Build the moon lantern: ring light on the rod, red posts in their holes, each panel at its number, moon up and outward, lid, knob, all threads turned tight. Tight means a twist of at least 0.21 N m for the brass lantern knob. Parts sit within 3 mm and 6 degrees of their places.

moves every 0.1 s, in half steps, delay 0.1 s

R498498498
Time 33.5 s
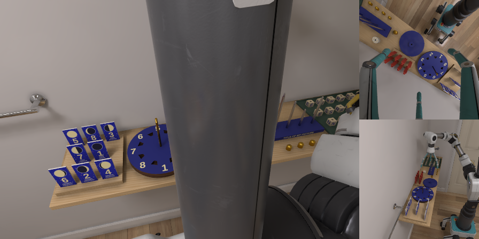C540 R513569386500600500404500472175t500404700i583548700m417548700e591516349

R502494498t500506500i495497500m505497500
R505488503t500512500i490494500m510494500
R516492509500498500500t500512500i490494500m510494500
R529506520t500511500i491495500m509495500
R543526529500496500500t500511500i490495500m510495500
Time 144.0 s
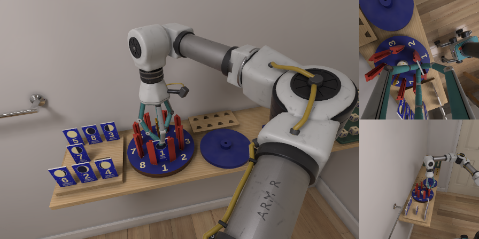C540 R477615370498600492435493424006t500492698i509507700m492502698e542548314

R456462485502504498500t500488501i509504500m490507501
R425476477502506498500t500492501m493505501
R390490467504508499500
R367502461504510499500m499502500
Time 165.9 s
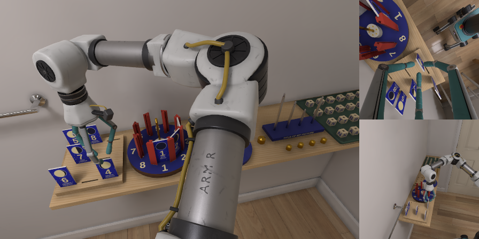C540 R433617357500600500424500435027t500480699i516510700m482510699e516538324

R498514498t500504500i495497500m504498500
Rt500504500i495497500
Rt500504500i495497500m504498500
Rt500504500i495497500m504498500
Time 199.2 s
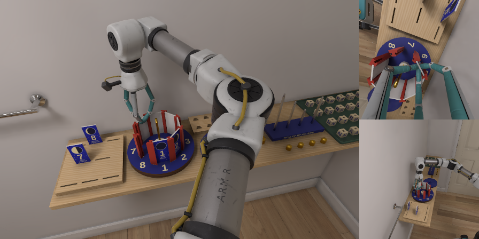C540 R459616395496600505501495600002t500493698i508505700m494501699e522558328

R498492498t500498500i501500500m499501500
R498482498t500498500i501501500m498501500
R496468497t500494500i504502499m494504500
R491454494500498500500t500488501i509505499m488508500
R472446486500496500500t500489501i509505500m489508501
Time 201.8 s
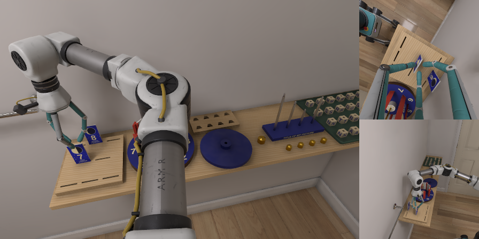C540 R405618374495600499482500598022t500483699i515509700m485509700e488557335

Rt500505500i495498500m505497500
R498500498t500505500i495498500m505497500
Rt500505500i496497500m505497500
Rt500505500i496497500m505497500
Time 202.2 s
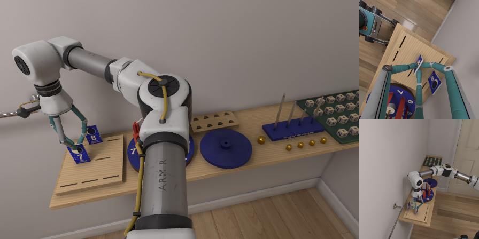C540 R405621374495600499482500598009t500489699i510506700m492505700e488559335

Rt500499500i495497500m500499500
hold
R498496498t500503499i498498499m503497499
R498486498t500513496i492495496m513493495
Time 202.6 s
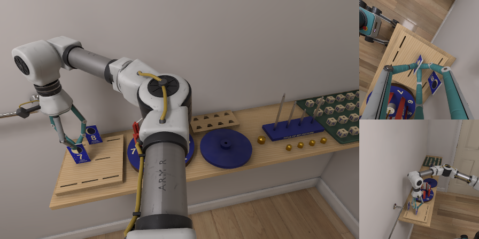C540 R405620374495600499482500598005t500488700i505504700m493504700e488559335

R498474498t500519493i481488490m522487489
R499458496t500522491i474484486m526484486
R499446496m525483486
R499424496i476485487
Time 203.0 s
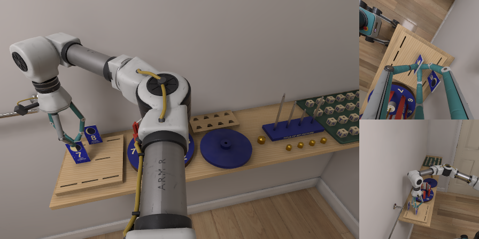C540 R405617374495600499482500598000t500492699i504504699m496504699e488557335

R498404498
R498394498
R499398496
R499418496
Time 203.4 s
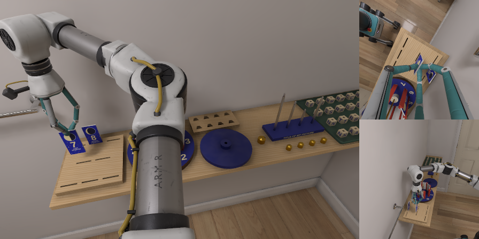C540 R405603374495600499482500598000t500492699i504503699m496503699e486551333

R499440496
R498466498
hold
R498494498
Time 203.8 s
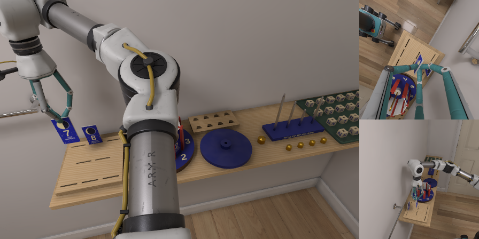C540 R405592374495600499482500598000t500492699i504503699m496503699e483545331

hold
hold
R513496498500512500500
R528496502500526498500
R554494507500548498500e547492497
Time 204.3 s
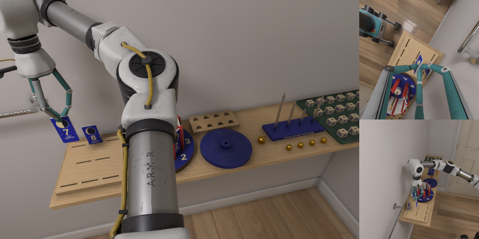C540 R405592374495600499483500598000t500492699i504503699m496503699e483545331

R573492511500566498500
R595490515500586498500
R607490516500598498500
R613490517500604498500
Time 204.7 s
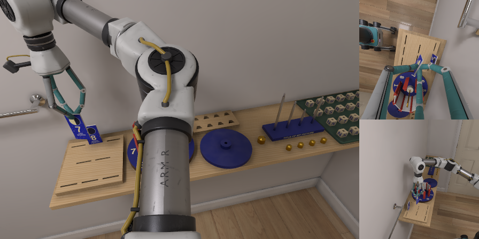C540 R416591376496600501517500599000t500492699i504503699m496503699e493543331

R615490517500606498500
R615490517502606498500
R613490517502606498500
R605490515502598498500
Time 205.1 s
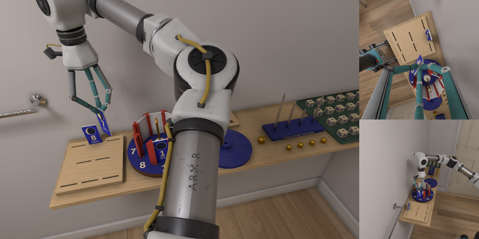C540 R436590379498600503570499571000t500492699i504503699m496503699e508543328

R593492513502586498500
R567500510502564498500
R544504505502542500500
R520504502502522500500
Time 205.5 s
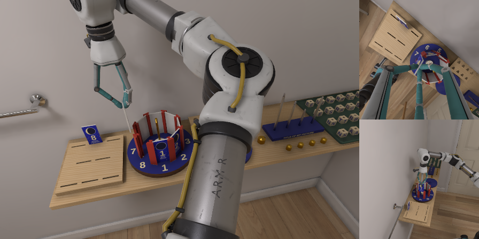C540 R453589382500600505596499527000t500492699i504503699m496503699e519543325

hold
R500500498
hold
R499498496
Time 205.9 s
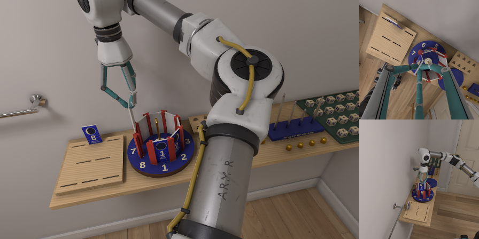C540 R456590383500600506598499518000t500492699i504503699m496503699e521543324

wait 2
R499498496
R501500494
hold
R501502496
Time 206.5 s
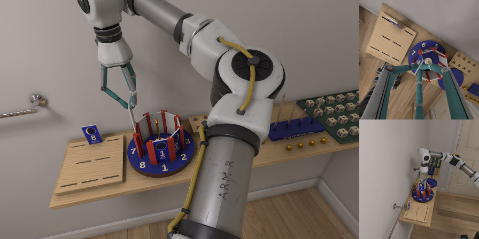C540 R456590382500600506598499518000t500492699i504503699m496503699e521544324

R498502498e500500500
R498504498
hold
hold
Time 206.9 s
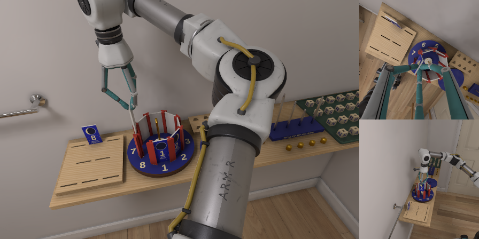C540 R456591382500600506598499518000t500492699i504503699m496503699e522543324

hold
R498514498
R498532498
R498552498
R498564498
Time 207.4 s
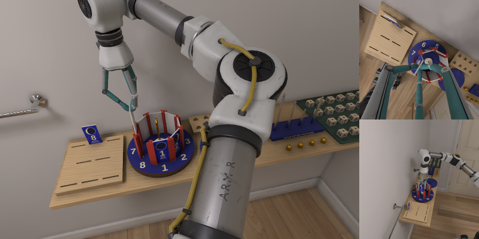C540 R456593382500600506598499518000t500492699i504503699m496503699e522544324

R498570498
R498572498
R499570496
R499564496
